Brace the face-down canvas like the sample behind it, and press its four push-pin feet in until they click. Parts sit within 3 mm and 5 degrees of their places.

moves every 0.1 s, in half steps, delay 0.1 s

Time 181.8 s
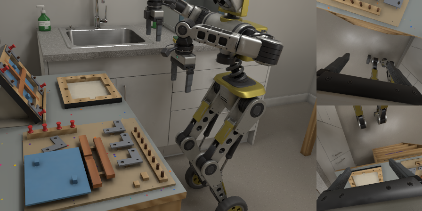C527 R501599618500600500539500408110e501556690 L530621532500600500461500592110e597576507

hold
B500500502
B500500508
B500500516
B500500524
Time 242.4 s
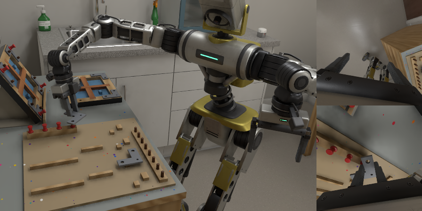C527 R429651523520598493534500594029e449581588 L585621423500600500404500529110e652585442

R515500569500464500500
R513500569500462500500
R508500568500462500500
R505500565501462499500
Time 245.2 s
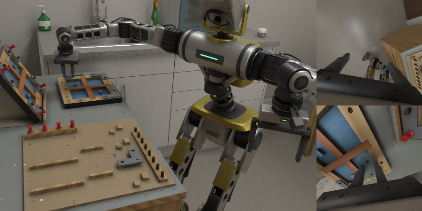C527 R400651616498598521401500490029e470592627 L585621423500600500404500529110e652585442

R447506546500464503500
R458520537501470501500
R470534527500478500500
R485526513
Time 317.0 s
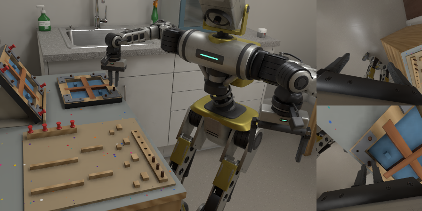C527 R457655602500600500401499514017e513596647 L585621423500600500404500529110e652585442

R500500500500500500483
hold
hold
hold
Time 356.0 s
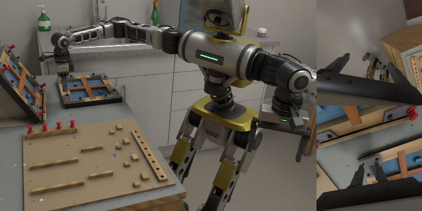C527 R408651572502600501475500597031e463590619 L585621423500600500404500529110e652586441

R534498404500506494500
R534496404500508494500
R536500405500508494500
R534498404500506494503e474492440 Le500502500
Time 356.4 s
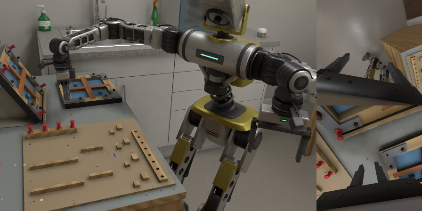C527 R416650550507600501480500598031e456588608 L585621423500600500404500529110e652586441

R534496404501506496500
R533496405501508496500
R534498404500508494500
R533498408500506494500
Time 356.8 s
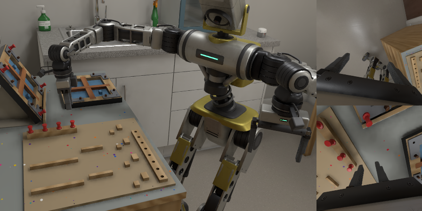C527 R424649529511599502486500599034e450587594 L585621423500600500404500529110e652586441

R527498424501504496500
R521498445500504497500
R512500473
hold
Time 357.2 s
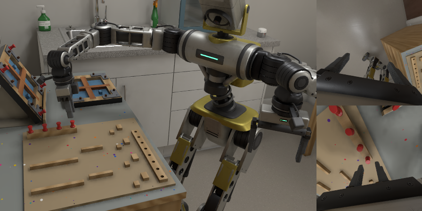C527 R429649514514599502489500599034e448587580 L585621422500600500404500529110e652586441

R500500500
R500500500
R500504500
R500520500
R500536500
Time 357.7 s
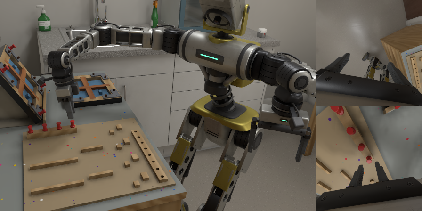C527 R429650514514599501489500599034e448588580 L585621423500600500404500529110e652586441

R500536500
R500528500
R500524500
R500522500
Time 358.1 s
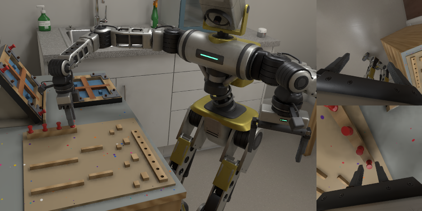C527 R429657514514599501489500599034e448590579 L585621423500600500404500529110e652586441

R499514499
hold
hold
R501498501500500500466
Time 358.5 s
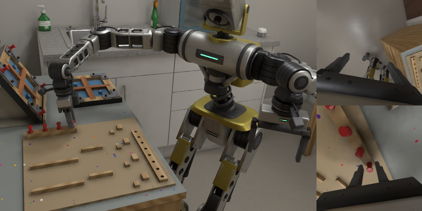C527 R429660513514599501489500599034e448591579 L585621423500600500404500529110e652586441

hold
hold
hold
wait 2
R499482499
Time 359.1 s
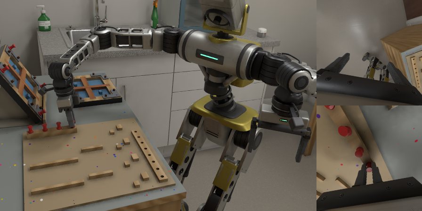C527 R429659514514599501489500599015e448591579 L585621423500600500404500529110e652586441

R500462503
R509442522
R520436549
R531456575
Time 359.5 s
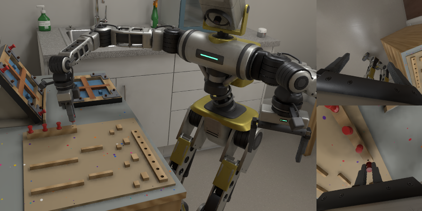C527 R430652515513599501489500599015e448589582 L585621422500600500404500529110e652586441

R540484592
R544498600
R544502600
R544502600
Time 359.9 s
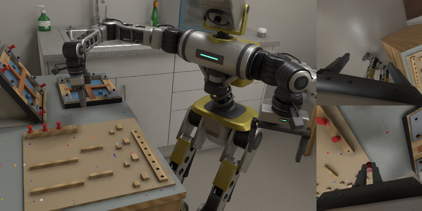C527 R438646534513599501489500599015e453588602 L585621423500600500404500529110e652586441

R544502600501498499500
R544500600
R544500600
R544502600e588512579
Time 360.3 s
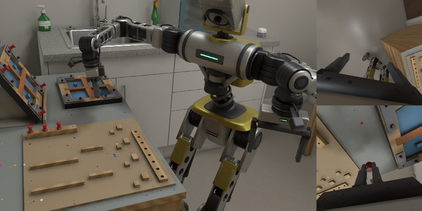C527 R448646556513599501488500599015e466589623 L585621423500600500404500529110e652586441

R544502600e596518573
R543500597
R540504592
R531520572501498499500
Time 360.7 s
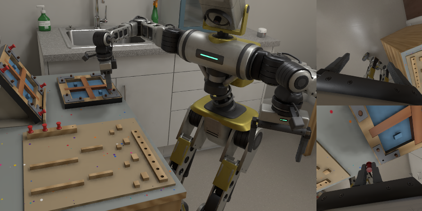C527 R458646578513599501488500599015e487591640 L585621423500600500404500529110e652586441

R520532546
R509524522
hold
hold
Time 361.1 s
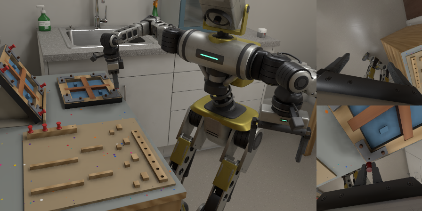C527 R463651590514599502487500599015e500591645 L585621423500600500404500529110e652586441

hold
R500514500e500506500
R500528500e499510499
R499528499e497504500
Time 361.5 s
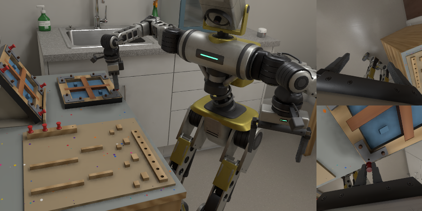C527 R463653590514599502487500599015e500591645 L585621423500600500404500529110e652586441

R499520499
R500518500
R500520500
hold
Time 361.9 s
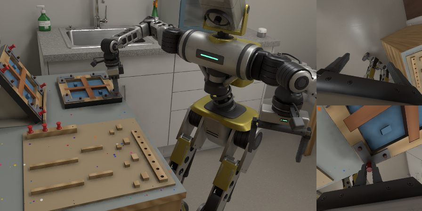C527 R463657590514599502487500599015e499591644 L585621422500600500404500529110e652586441

hold
R500508500500500500510
R500508500500500500509
hold
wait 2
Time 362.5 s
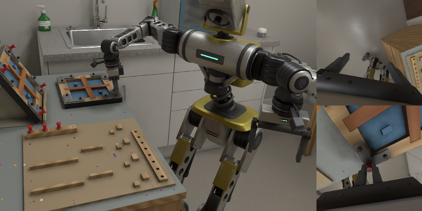C527 R463658590514599502487499599015e499591644 L585621422500600500404500529110e652586441

hold
R500494500
R500474500
R500456500
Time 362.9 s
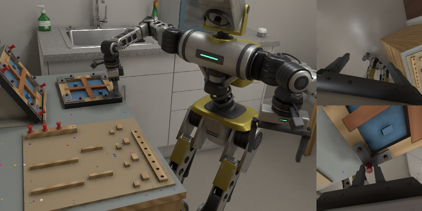C527 R463659590514599502487500599024e499591644 L585621423500600500404500529110e652586441

R500466500
R499488499
hold
R500500500
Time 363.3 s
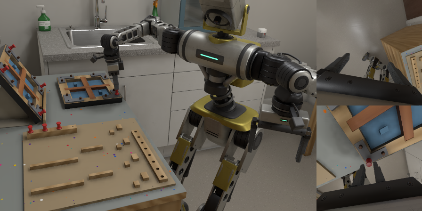C527 R462652590514599502487500599024e500591645 L585621423500600500404500529110e652586441

R500500500500500500476
hold
R500500500
hold
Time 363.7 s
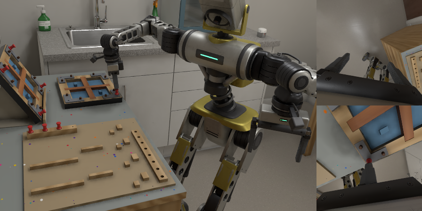C527 R462652590514599502487500599000e500591645 L585621423500600500404500529110e652586441

hold
R500508500
R500514500
R500512500
R501512501e504510501
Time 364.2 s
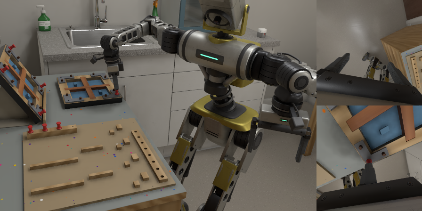C527 R462653590514599502487500599000e499591645 L585621423500600500404500529110e652586441

R504526504e504508501 Le500500500
R506540505
R506534505
hold
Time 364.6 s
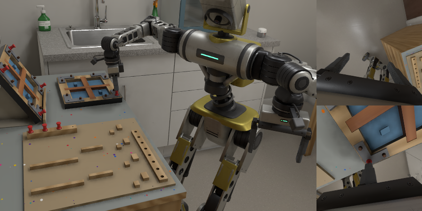C527 R462655590512599502487500599000e500591645 L586621422500600500404500529110e652586441

hold
R503512503
R497494494498500496510
R479484461499498501509
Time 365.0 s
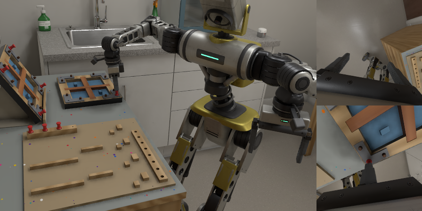C527 R462655590512599502487500599000e500591645 L585621422500600500404500529110e652586441

R459480424499494507517e418500468
R448486406499492507500e398504449
R447494404498492509515
R447496404499492510500
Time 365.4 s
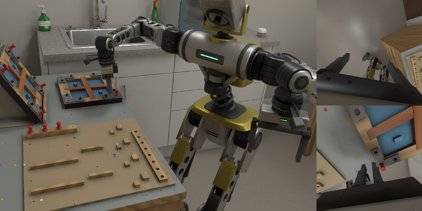C527 R455651576509600501484500599017e485592638 L585621422500600500404500529110e652586441

R445496403499492510505
R445496403496492510500
R447498402496492510503
R448496403496490510500
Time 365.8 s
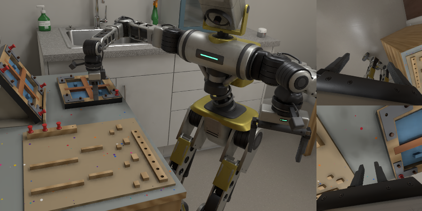C527 R443651555502600500478500597030e465589622 L585621422500600500404500529110e652586441

R445496403496490510500
R445498403496492510500e457490411
R447496402496492510500e462488405
R445496403498492511500e469490406
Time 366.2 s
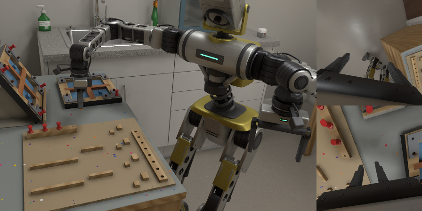C527 R431650533495600498471500596033e453587603 L585621423500600500404500529110e652586441

R447496407498492511500
R457496422498492509500
R468498443496494507500
R482500470
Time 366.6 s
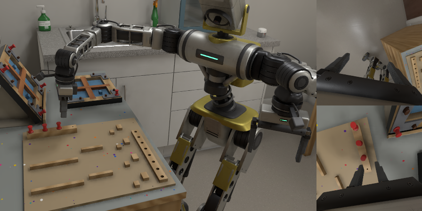C527 R420649513489599496465499594033e448586583 L585621422500600500404500529110e652586441

R494500492
hold
hold
hold
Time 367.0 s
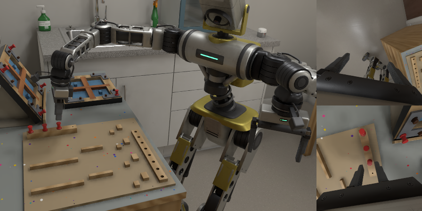C527 R418649509487599495464500593033e448586580 L585621423500600500404500529110e652586441

hold
R500520500
R500538500
R499538501
R499528501
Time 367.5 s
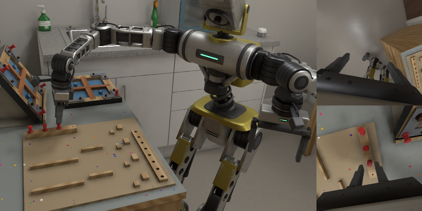C527 R418653509487599495464500593033e448588579 L585621423500600500404500529110e652586441

R500524500
R503522500
R503514500
R500504500
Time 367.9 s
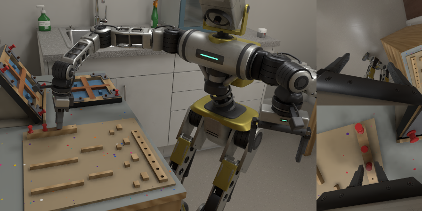C527 R418659509487599495464500593033e448590579 L585621423500600500404500529110e652586441

hold
R500500500500500500467
hold
hold
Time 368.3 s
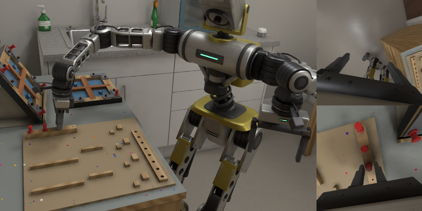C527 R418659509487599495464500593016e448590579 L585621423500600500404500529110e652586441

hold
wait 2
R500482500
R502460504
R504440525500506500500
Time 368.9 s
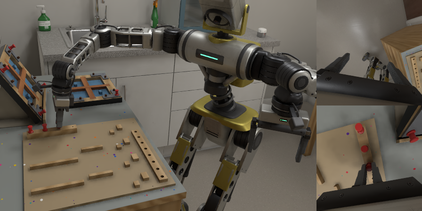C527 R418657509487599495464500593015e448590579 L585621422500600500404500529110e652586441

R505434554501516499500
R509456582501526499500
R512486601500532500500
R513500610500534500500
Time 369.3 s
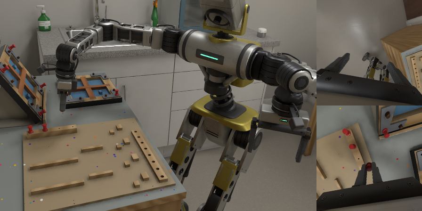C527 R419646523486599497478500598015e449586590 L585621422500600500404500529110e652586441

R511502611500534500500
R513500610501534499500
R514500611501534499500
R514502611500534500500
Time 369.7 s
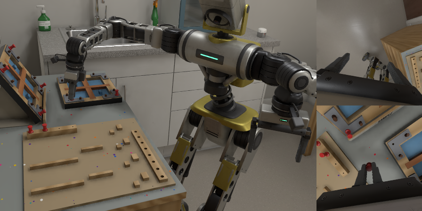C527 R422646548486599500504500600015e458588611 L585621423500600500404500529110e652586441

R513502610500534500500
R513500610501534499500e563516567 Le500498500
R514500608501534499500
R514500608500534500500
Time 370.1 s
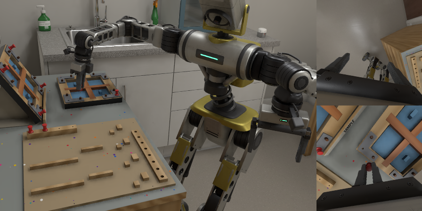C527 R425646572487599504530500595015e471590628 L585621423500600500404500529110e652586441

R514500611501534499500
R514500611501534499500e570510543
R513500610501534501500e572516537
R513500610501532501500
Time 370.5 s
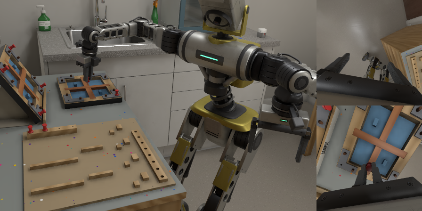C527 R429646597488599507554500584015e487593639 L585621423500600500404500529110e652587441

R514502608500532500500
R514502608501534499500
R513500610500534500500e552506515
R513500610500534500500e544508511
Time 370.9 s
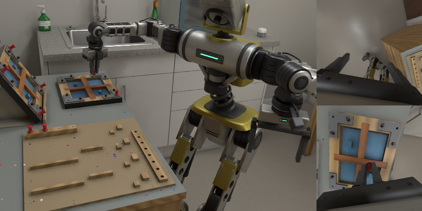C527 R432646621491599510574500568015e501594645 L585621423500600500404500529110e652586442

R514500608500534500500e534506507
R514500608503534500500e526502505
R514504603503532500500e521502503
R510520577500524500500
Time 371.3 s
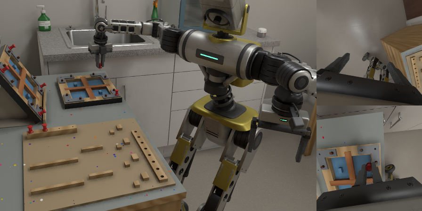C527 R435646645494599512589500546015e509596647 L585621423500600500404500529110e652586441

R506532549500516500500
R502522524
hold
R500500500
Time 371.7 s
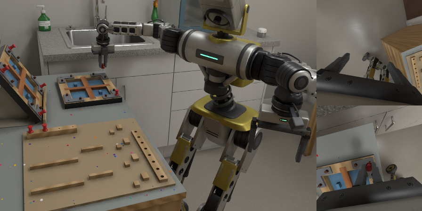C527 R436651655495599513593500537015e511596647 L585621423500600500404500529110e652586441

hold
R500504500
R500514500
R500526500
R499526499
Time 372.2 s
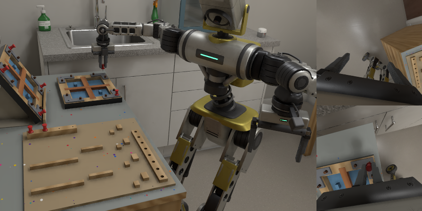C527 R436652655495599513593500537015e511597647 L585621423500600500404500529110e652586441

R499522499
R500520500
R501518501
R501516501
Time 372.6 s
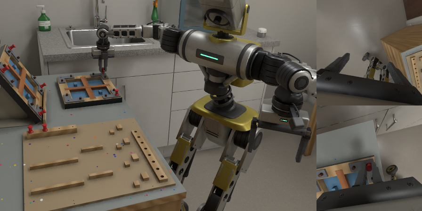C527 R436657655495599513593500537015e511598647 L585621422500600500404500529110e652586441

hold
hold
R501508501500500500510
R501508501500500500509
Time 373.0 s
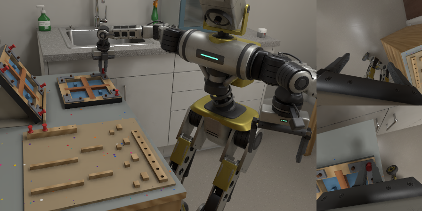C527 R436658655494599513593500538015e511598647 L585621422500600500404500529110e652586441

R500508500
hold
R500494500499500499500
R500474500493500496500e496502499
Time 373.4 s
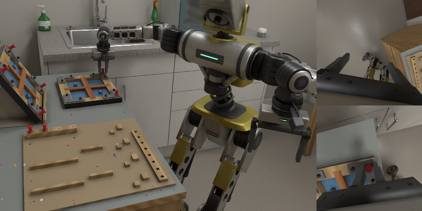C527 R436659655495599513593500537024e511598647 L585621422500600500404500529110e652586441

R499456499486500495500
R499468499484500494500
R500488500484500494500
R500498500490500496500
